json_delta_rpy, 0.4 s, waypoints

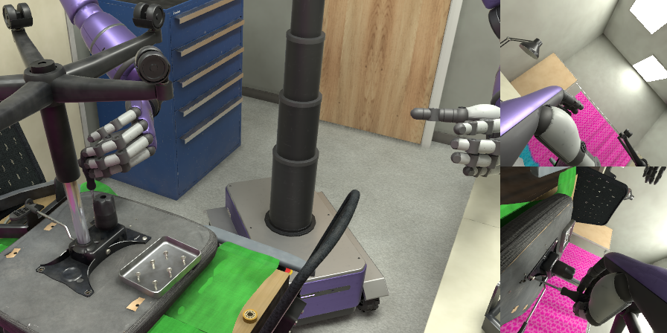R 436 -721 904, 44 -88 -18, 90 42 11, 26, tips 26 55 217, 37 106 219, 7 109 219, -21 105 213, -48 107 191. L 754 12 1081, -18 -98 10, -96 15 -24, 168, tips 26 18 216, 37 -182 218, 7 -183 219, -22 -184 213, -49 -181 180. Camera 1647 -705 1605, -81 26 -52, 29 96 2

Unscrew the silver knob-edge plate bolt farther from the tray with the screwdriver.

{"right": {"position": {"x": -3.3, "y": -3.4, "z": -3.7}, "rotation": {"roll": 0.1, "pitch": 0.5, "yaw": 17.1}, "grip": 0.07, "thumb": {"thumb_x": 2.6, "thumb_y": 27.9, "thumb_z": -8.9}, "index": {"index_x": -0.9, "index_y": -18.9, "index_z": -6.8}, "middle": {"middle_x": -0.6, "middle_y": -5.2, "middle_z": -1.4}, "ring": {"ring_x": 0.6, "ring_y": -4.3, "ring_z": -1.4}, "little": {"little_x": -0.2, "little_y": 0.8, "little_z": 0.0}}, "left": {"position": {"x": 0.2, "y": -0.2, "z": -0.1}, "rotation": {"roll": 0.1, "pitch": 0.0, "yaw": 0.1}}}
